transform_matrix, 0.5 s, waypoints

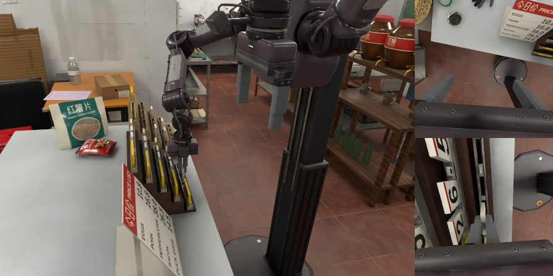R 395 -76 87, 0 0 -100, -99 11 0, 7. L 405 454 547, 0 0 -100, 0 -100 0, 110. Base. Camera 664 895 743, -31 -83 -46, -94 34 3
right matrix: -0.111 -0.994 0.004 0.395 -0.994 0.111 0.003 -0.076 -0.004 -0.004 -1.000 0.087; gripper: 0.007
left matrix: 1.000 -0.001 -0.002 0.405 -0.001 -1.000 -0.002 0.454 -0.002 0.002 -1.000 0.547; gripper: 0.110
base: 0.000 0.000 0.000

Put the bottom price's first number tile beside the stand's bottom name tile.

right matrix: -0.111 -0.994 0.005 0.393 -0.994 0.111 0.003 -0.076 -0.004 -0.004 -1.000 0.074; gripper: 0.000
left matrix: 1.000 0.000 -0.001 0.405 0.000 -1.000 -0.001 0.454 -0.001 0.001 -1.000 0.547
